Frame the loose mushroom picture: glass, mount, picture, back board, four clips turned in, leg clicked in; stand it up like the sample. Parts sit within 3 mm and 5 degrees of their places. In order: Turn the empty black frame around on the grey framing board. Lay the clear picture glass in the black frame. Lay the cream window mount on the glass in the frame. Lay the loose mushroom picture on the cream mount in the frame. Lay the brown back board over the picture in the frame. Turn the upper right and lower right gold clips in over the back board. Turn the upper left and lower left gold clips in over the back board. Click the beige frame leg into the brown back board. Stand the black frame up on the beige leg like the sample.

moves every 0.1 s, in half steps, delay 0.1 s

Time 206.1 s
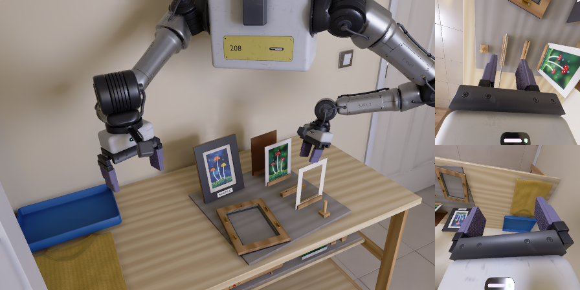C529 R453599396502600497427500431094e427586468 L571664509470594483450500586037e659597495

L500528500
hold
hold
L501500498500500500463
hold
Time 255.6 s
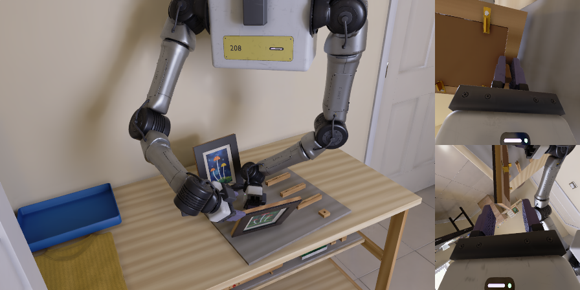C529 R504656440557563553474453584052e441613487 L518705479491548413485586548011e586632504

L500498500
R501500498501500498500
hold
L500498500496500498500
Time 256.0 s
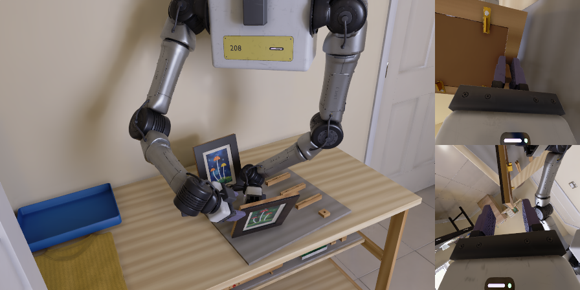C529 R504656440558562553473453584052e441613487 L518705479492543410486589544011e582632504

hold
hold
R511514511 L500498500
R524528521
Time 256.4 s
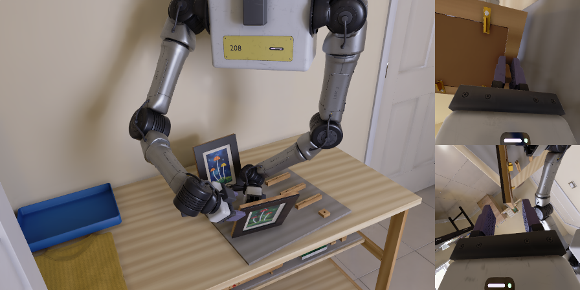C529 R504657440558562553474453584052e441613487 L518705479492543410487589544011e582632504

R528532527502500501500
R527528524
R524526521
R522524520
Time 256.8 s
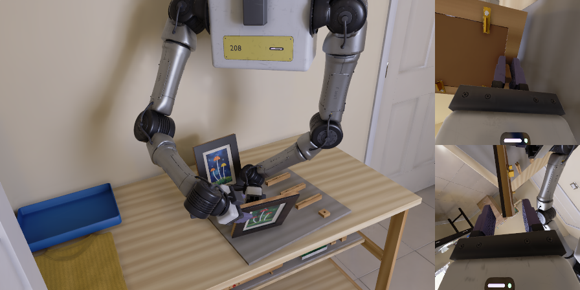C529 R510663446558562553474452584052e444615490 L518705479492543410487589544011e582632505

R514514514
hold
R498500499
R499500497500500500460
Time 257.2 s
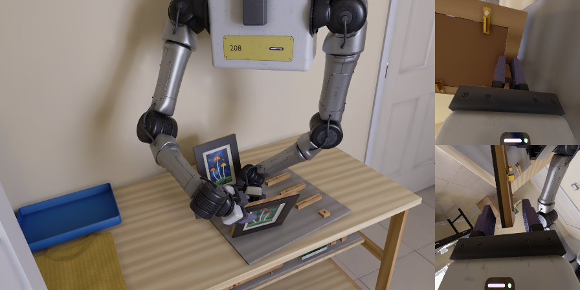C529 R513666448558562553474452584052e446617491 L518705479492543410487589544011e582632505

R500500500500500500460
R500500500500500500460
hold
R500500500500500500460
